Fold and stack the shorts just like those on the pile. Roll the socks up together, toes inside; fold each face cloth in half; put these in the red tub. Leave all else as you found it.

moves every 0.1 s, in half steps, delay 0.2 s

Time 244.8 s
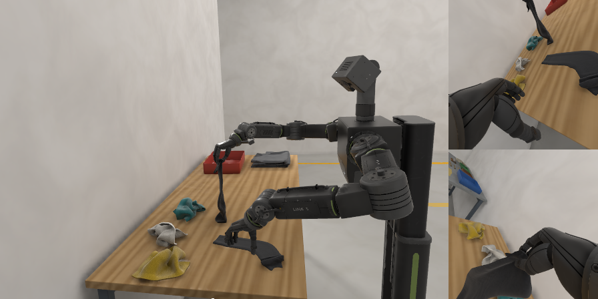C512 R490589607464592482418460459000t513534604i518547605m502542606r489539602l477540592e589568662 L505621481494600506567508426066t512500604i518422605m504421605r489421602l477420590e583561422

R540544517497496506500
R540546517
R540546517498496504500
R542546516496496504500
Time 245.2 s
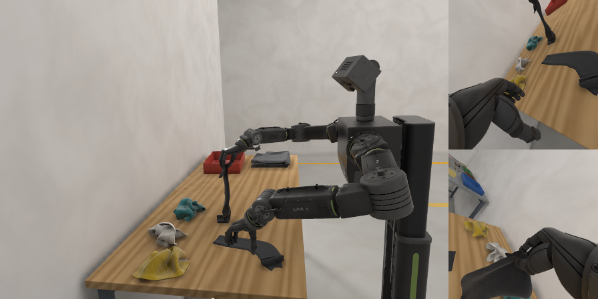C512 R496596610462590480420457458000t513534604i518547605m502542606r489539602l477540592e596571665 L505621481494600506567508426066t512500604i518422605m504421605r489421602l477420590e583561422

R542544516497496506500
R542544519497496506500
R542544516497496506500
R542544516497496506500
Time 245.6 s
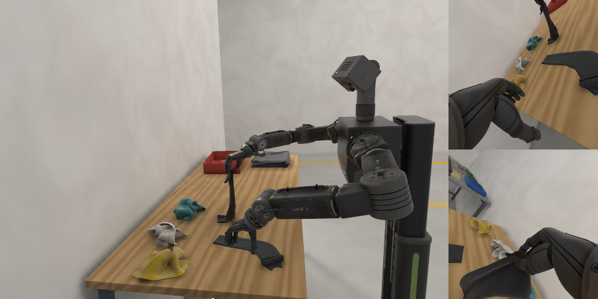C512 R502603612460589478422454457000t513534604i518547605m502542606r489539602l477540592e603573668 L505621481494600506567508426066t512500604i518422605m504421605r489421602l477420590e583561422

R542544516497496506500
R542542519497496506500
R542544519497496506500e535496511
R543544517
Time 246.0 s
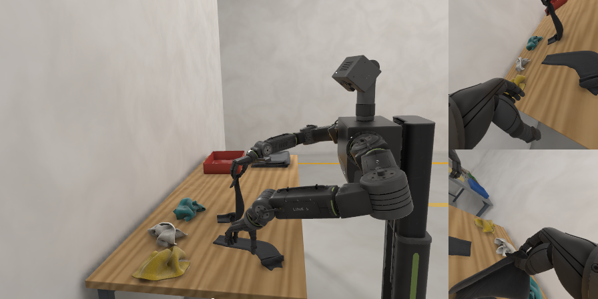C512 R508610615457587476425451456000t513534604i518547605m502542606r489539602l477540592e610575670 L505621481494600506567508426066t512500604i518422605m504421605r489421602l477420590e583561422

R542542516497496506500
R543542515496496504500
R543542517496496504500
R543542517497494506500
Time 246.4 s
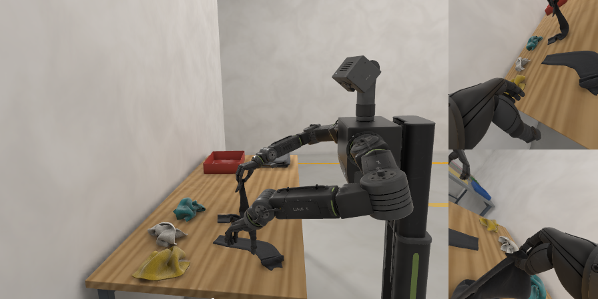C512 R514617618456586473427448456000t513534604i518547605m502542606r489539602l477540592e615574671 L505621481494600506567508426066t512500604i518422605m504421605r489421602l477420590e583561422

R543542517497494506500
R543542517495492507500
R546542517495490507500
R545540519495490507500
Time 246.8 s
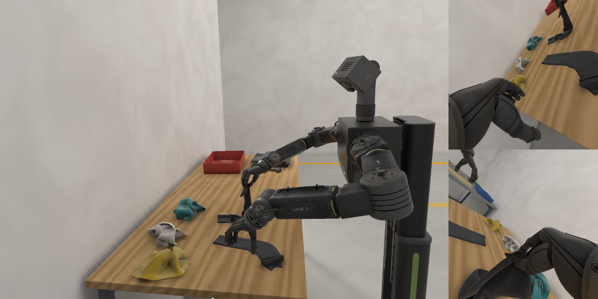C512 R521624620454584470430446454000t513534604i518547605m502542606r489539602l477540592e623580671 L505621481494600506567508426066t512500604i518422605m504421605r489421602l477420590e583561422

R546540520495490507500
R546540520495492507500
R547540519495492507500
R546540517495490507500
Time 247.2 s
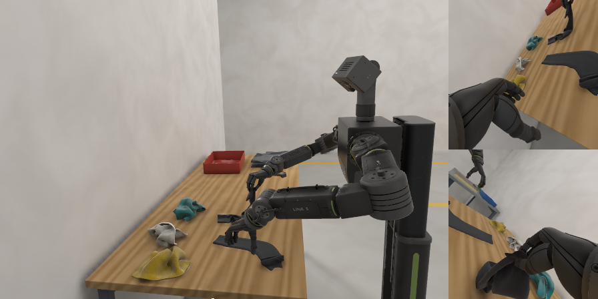C512 R527630623453581465434442452000t513534604i518547605m502542606r489539602l477540592e631589668 L505621481494600506567508426066t512500604i518422605m504421605r489421602l477420590e583561422

R546540517495490507500
R547540519495490507500e542548469
R547540519495492507500e544550465
R547540519495492507500
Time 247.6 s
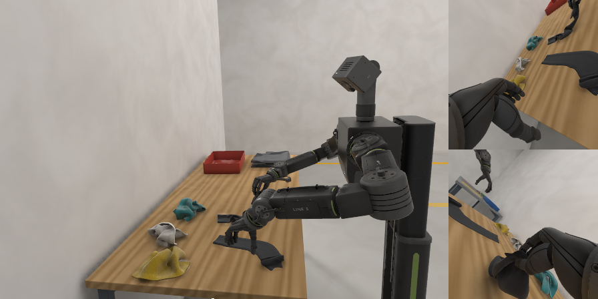C512 R534636625452579461439438450000t513534604i518547605m502542606r489539602l477540592e638595665 L505621481494600506567508426066t512500604i518422605m504421605r489421602l477420590e583561422

R546538517495492507500e534542466
R543536517497492506500e530538467
R538530514496492504500
R532524511497494503500
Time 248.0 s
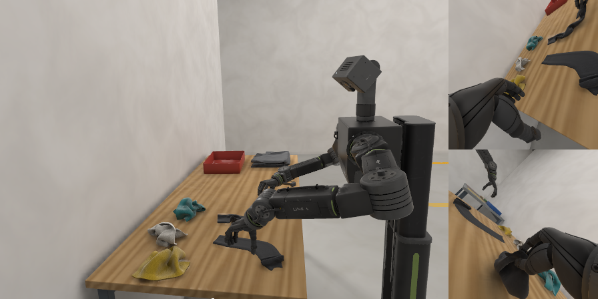C512 R541642628451576457443435449000t513534604i518547605m502542606r489539602l477540592e644602659 L505621481494600506567508426066t512500604i518422605m504421605r489421602l477420590e583561422

R524518508497496503500
R515512505
R508506503
R504502502500498500500
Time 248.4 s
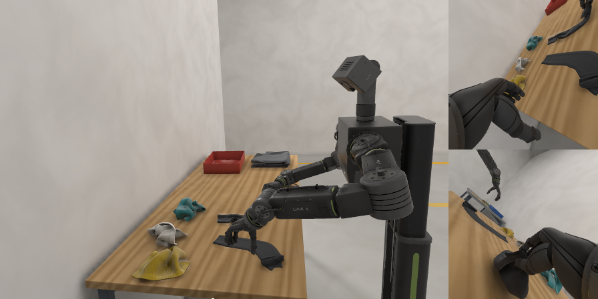C512 R545646630451574454446433449000t513534604i518547605m502542606r489539602l477540592e647605657 L505621481494600506567508426066t512500604i518422605m504421605r489421602l477420590e583561422

hold
hold
hold
R506500497
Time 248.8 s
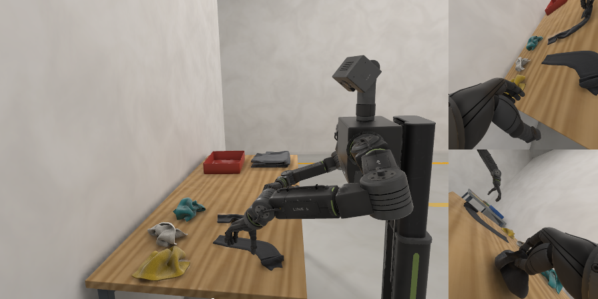C512 R545646630452574454446433449000t513534604i518547605m502542606r489539602l477540592e647605656 L505621481494600506567508426066t512500604i518422605m504421605r489421602l477420590e583561422

R511504498499498501500
R516508496499494501500
R521512497497492503500
R527514497497490503500
R533518500497488503500
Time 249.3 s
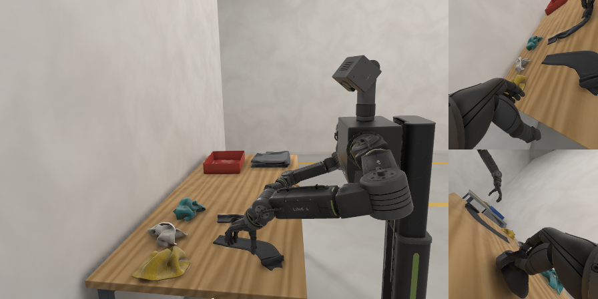C512 R547647629452574453447433448000t513534604i518547605m502542606r489539602l477540592e647606656 L505621481494600506567508426066t512500604i518422605m504421605r489421602l477420590e583561422

R535520500497488503500
R537522502497488503500
R537524504497490503500i499493497
R535522506497490503500
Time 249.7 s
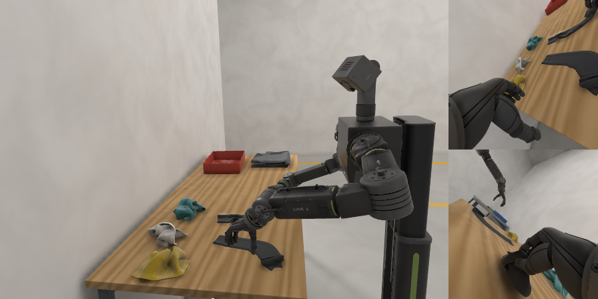C512 R552650629454572449452431446000t513534604i518547605m502542606r489539602l477540592e649607654 L505621481494600506567508426066t512500604i518422605m504421605r489421602l477420590e583561422

R532520508499490501500
R529518508499492501500
R524514508499494501500
R517510506
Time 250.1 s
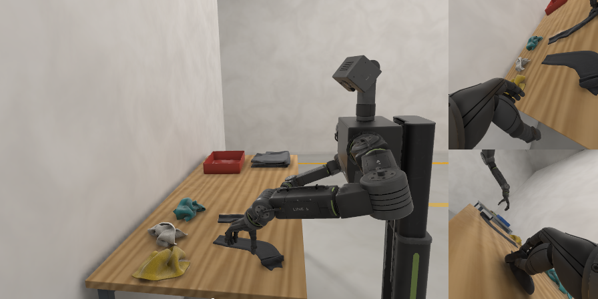C512 R557653630456571445455430445000t513534604i518547605m502542606r489539602l477540592e649608653 L505621481494600506567508426066t512500604i518422605m504421605r489421602l477420590e583561422

R511506506500496500500
R506502503500498500500
hold
R503500500
